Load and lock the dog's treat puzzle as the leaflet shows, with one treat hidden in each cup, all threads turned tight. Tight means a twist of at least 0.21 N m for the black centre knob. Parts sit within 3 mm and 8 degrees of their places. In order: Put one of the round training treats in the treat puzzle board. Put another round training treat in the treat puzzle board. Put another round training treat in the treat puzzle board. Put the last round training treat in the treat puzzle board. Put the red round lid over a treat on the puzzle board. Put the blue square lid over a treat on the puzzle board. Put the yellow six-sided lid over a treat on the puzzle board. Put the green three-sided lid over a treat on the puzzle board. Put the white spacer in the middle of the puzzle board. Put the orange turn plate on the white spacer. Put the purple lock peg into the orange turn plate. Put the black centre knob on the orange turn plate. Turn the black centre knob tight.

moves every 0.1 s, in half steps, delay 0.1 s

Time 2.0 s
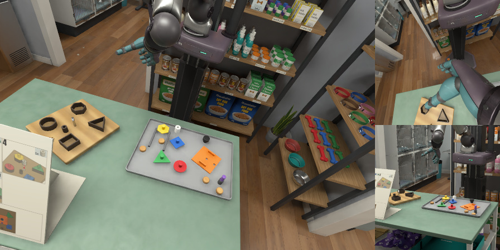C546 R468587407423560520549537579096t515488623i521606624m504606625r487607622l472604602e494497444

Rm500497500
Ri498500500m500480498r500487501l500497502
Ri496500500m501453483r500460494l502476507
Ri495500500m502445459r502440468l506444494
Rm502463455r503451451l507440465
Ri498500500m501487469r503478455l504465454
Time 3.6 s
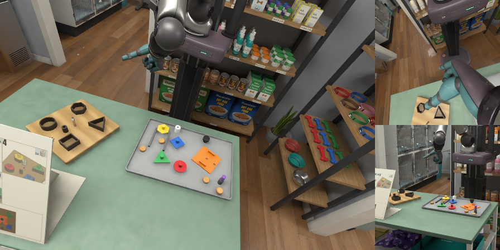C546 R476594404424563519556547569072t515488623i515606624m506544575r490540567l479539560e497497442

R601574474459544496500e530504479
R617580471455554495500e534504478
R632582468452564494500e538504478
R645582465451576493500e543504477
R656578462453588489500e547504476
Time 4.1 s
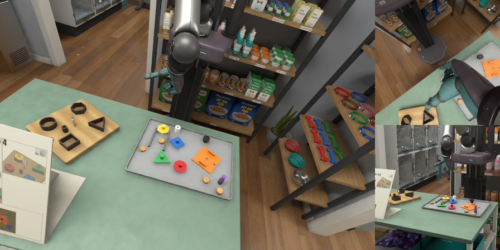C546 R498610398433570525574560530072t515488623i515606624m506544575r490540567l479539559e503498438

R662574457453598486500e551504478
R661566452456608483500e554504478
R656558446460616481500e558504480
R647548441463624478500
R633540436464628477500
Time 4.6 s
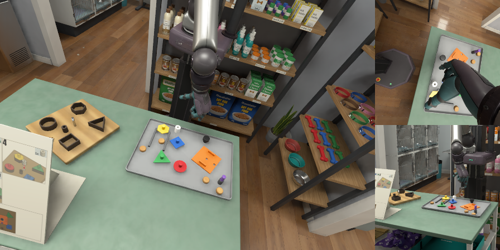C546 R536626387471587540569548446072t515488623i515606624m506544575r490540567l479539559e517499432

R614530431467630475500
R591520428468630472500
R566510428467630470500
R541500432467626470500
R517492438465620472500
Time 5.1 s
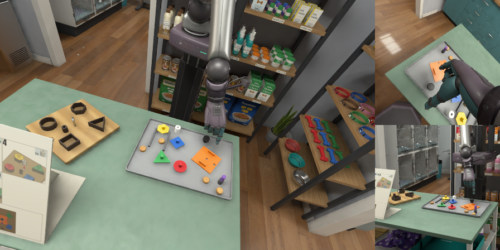C546 R557631373518595526507525403072t515488623i515606624m506544575r490540567l479539559e527500430

R498484446463612473500e560506501
R481478454462604474500e557506504
R470474465462592474500e552506505
R462470474461582477500e548504506
R459468484464572480500e545504505
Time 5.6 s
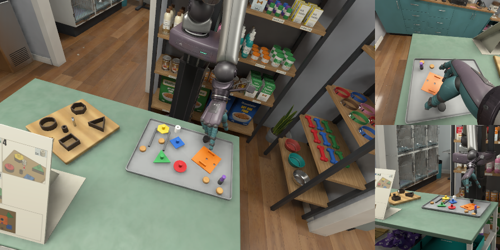C546 R555627359539588472434506425072t515488623i515606624m506544575r490540567l479539559e541501431

R460468491468560485500e539504505
R463470498471550489500e532504505
R470476501475538491500e525504503
R477482503482526494500e518504504
R484488502489516496500e511502501
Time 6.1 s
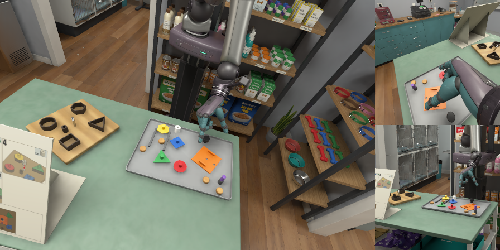C546 R548621357532577444413500451072t515488623i515606624m506544575r490540567l479539559e546501432

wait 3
R500498503
hold
hold
R499496506
hold
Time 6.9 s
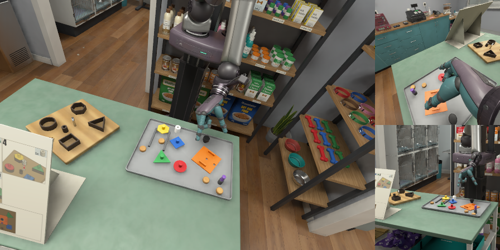C546 R547620357530574440410500455072t515488623i515606624m506544575r490540567l479539559e548502432

hold
hold
R498510494t500502501i500498501
R496524485t500512502i500489502
R495544474t500512501i500488501
R494556467t500512501i500490500
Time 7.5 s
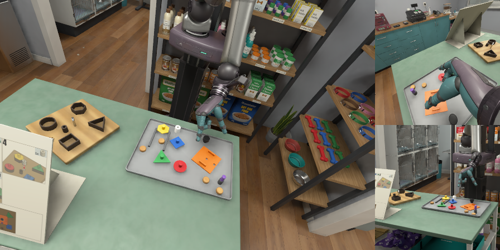C546 R547622355530574440411500455062t515494624i515597626m506544575r490540567l479539559e548505429

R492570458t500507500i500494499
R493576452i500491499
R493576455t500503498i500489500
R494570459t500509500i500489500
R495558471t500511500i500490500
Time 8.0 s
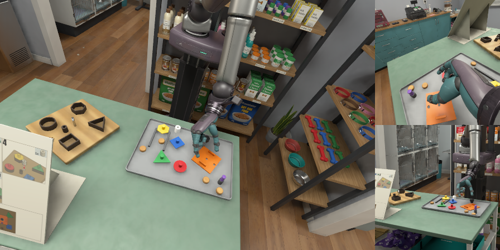C546 R545637346530574440411500455042t515505624i515581626m506544575r490540567l479539559e548519418

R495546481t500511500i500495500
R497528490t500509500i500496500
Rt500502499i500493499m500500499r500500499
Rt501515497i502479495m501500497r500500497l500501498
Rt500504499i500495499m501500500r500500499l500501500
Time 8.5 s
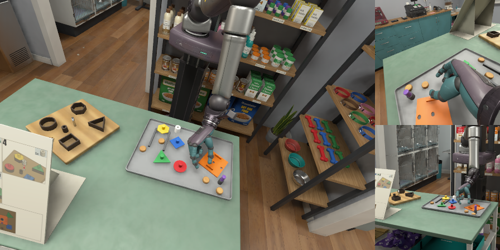C546 R545645342530574440411500455025t515518625i516573625m506544574r490540566l479539559e548526415

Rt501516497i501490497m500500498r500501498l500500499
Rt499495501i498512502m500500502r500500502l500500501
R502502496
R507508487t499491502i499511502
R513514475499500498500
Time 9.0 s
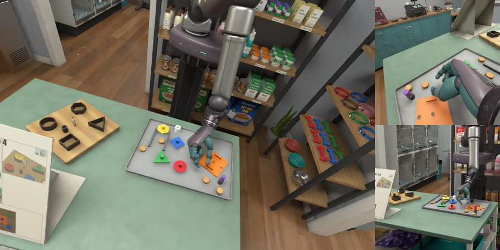C546 R545645342530574440410500455017t515524624i515569625m507544574r490540566l478539559e548526415

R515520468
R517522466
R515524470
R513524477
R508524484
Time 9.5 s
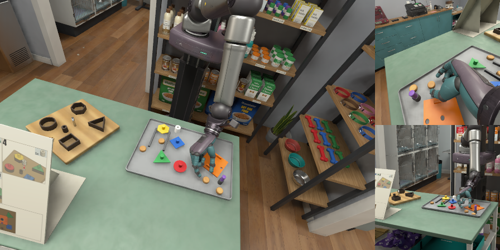C546 R548650334530574440410500455023t515521624i515573625m507544575r490540566l478539559e550533412

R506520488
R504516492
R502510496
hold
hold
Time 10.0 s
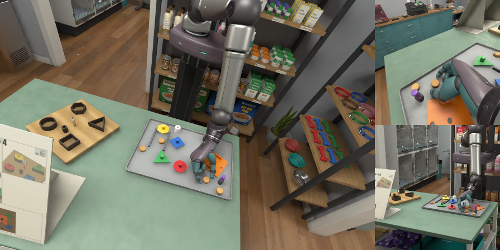C546 R550654332530574440410500455023t515521624i515573625m507544575r490540566l478539559e551537411

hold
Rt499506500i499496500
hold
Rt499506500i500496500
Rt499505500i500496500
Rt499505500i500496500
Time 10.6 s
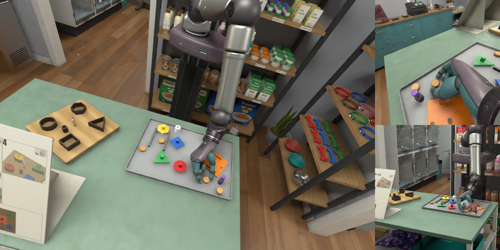C546 R550654332530574440410500455016t516526625i515570625m507544575r490540566l478539559e550537411

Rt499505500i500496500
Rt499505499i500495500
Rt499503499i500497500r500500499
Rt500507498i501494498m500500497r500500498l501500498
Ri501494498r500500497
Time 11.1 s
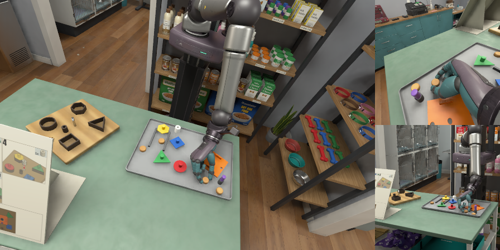C546 R549654332530574440410500455011t516530625i515567626m507544575r490540566l478539559e551537411

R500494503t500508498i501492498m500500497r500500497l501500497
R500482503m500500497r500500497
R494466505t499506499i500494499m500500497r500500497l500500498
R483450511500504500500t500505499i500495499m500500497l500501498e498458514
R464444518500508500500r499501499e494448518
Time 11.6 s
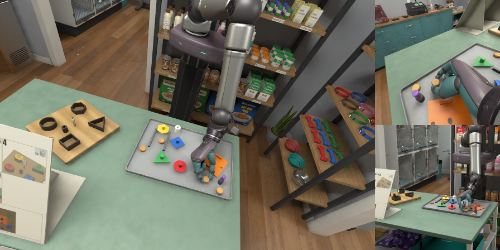C546 R549651332530574440410500455010t515530625i515566625m507544569r491540561l479540555e550533412

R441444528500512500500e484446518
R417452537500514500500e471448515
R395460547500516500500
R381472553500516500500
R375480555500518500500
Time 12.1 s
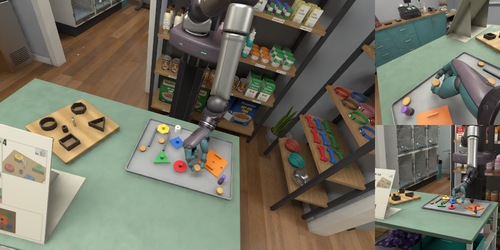C546 R537642337525574438407500463010t515530625i515566625m507544568r490540561l479540554e546524415

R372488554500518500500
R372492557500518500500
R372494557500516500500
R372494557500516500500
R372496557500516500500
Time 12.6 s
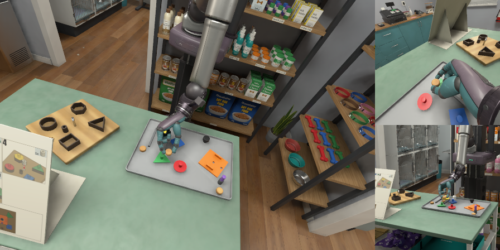C546 R510639349517574435403500475010t515530625i515566625m507544568r490540561l479540554e532519416

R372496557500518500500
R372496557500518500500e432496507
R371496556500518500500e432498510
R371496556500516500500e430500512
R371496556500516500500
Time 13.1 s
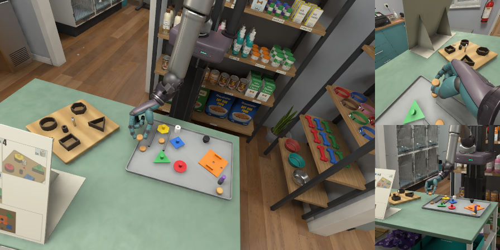C546 R480639361508574433401500488010t515530625i515566625m507544568r490540561l479540554e514517418

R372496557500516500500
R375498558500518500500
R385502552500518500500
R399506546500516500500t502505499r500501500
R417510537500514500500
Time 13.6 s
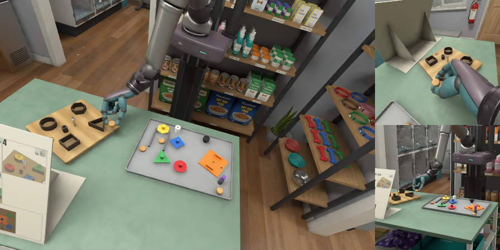C546 R453639372500574433400501501010t515530625i515566625m507544568r490540561l479540554e499518422

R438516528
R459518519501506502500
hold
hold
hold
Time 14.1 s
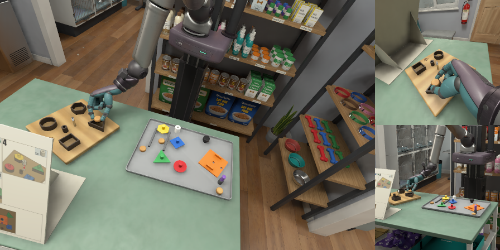C546 R442641377496575433400500506010t517530625i515566625m507544568r490541561l479540554e494521422

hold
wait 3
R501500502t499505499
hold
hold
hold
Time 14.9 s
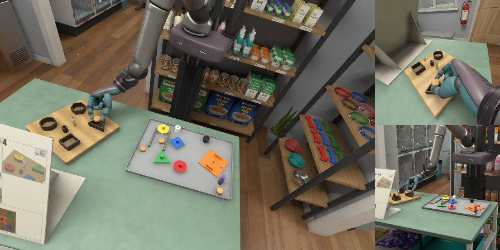C546 R442642377496575434400500506010t516530625i515566625m507544568r490541561l479540554e494521422

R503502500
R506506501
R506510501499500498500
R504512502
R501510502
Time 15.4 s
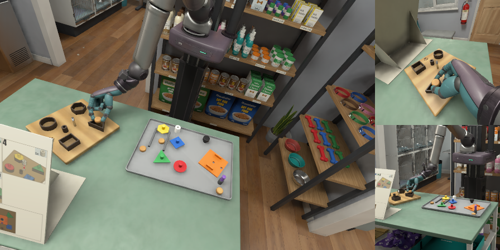C546 R443643377496574433400500506010t516530625i515566625m507544568r490541561l479540554e494522421

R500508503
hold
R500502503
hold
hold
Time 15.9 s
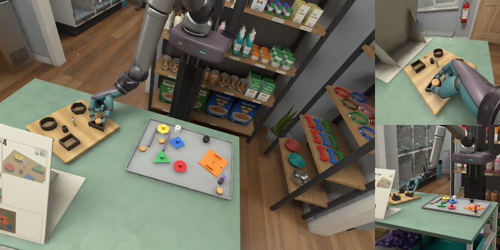C546 R443645377496574433400501506010t516530625i515566625m507544568r490541561l479540554e493523421

Rt500503499i500498499
R501496502t500501500i500499500
Rt500498500i500502500
R501492502t500496500i500504500
R501482502t500490500i500508500m500500502r500500501l500500501
R504468502500498500500t500492500i500505500m500499503r500500502l500500502
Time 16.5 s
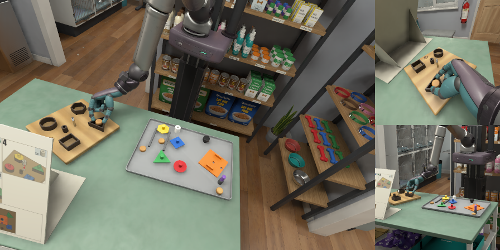C546 R443644377496574433400501506018t516525625i515571625m507544568r490541561l479541555e494522421

R520462502500490500500i500502500m500500505
R537464502503482500500t499499499i500499500r500500502l500500502
R552474498504470502500m499500503r500500502e505470519
R559484497506460501500r500500502l500500502e495476519
R562492497506454501500r500500502
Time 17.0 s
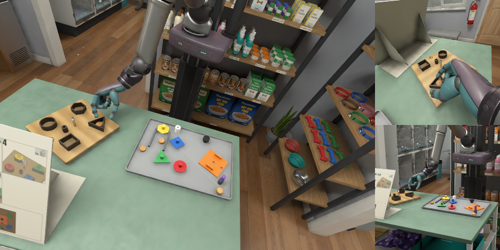C546 R451637376506576435400500491023t515520624i515573625m506543574r490541564l478540558e495515425

R562496497506452501500
R562500497506452501500r500499501l500499501
R563502496506450501500
R563502496505450503500
R563504496505452503500l501499501
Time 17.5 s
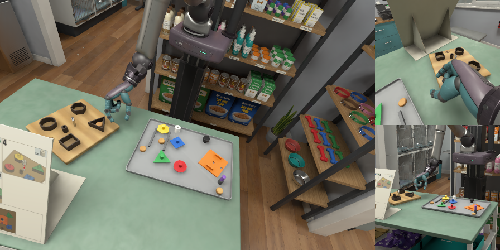C546 R464638375525579443408500460023t515520624i515573625m506543574r490540566l478540559e491513429

R563504496505452503500
R565506495505452503500l501500500
R562506495505452503500
R563506493504452505500
R563506493504450505500e494506499
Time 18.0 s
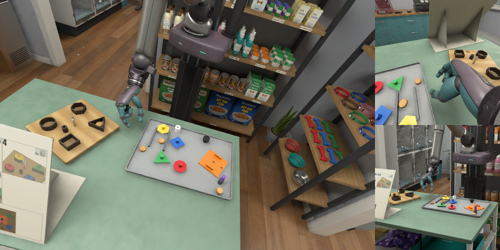C546 R478639375540582458427500431023t515520624i515573625m506543574r490540566l479539560e488513431

R565508495504452505500
R565512495504452505500
R563516496504456505500
R553520496502468503500
R542522498501480502500
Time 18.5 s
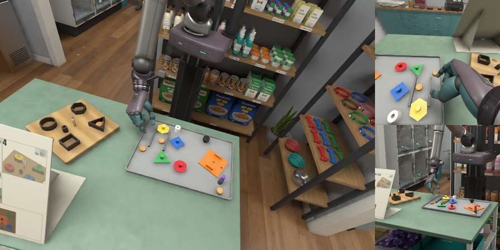C546 R492642374548584476455500411023t515520624i515573625m506543574r490540566l479539560e488514430

R526516500
hold
hold
hold
R512510496
R527520489
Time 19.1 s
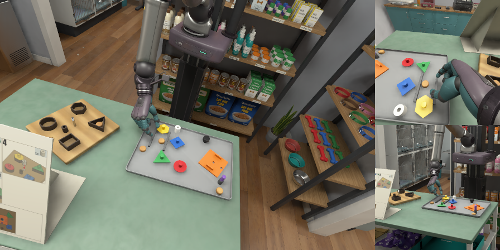C546 R496644373549585479460500408023t515520624i515573625m506543574r490540566l479539560e488517428

R536530484
R539532485
R531532488
R524530491
R515526496
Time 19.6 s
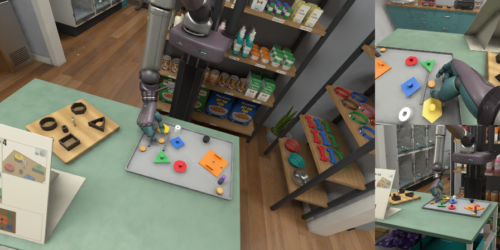C546 R502650370549585479460500408023t515520624i515573625m506543574r490540566l479539560e491522423

R509520498
R506512501
hold
hold
Rt500504500i500495500
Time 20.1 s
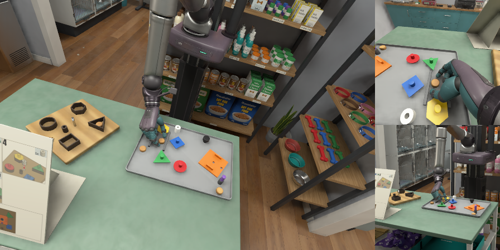C546 R504654369549585479460500408023t515520624i515573625m506543574r490540566l479539560e492526420

hold
Ri500495500
Rt500503501i500494500
Rt500503501
Rt500504500i500494500
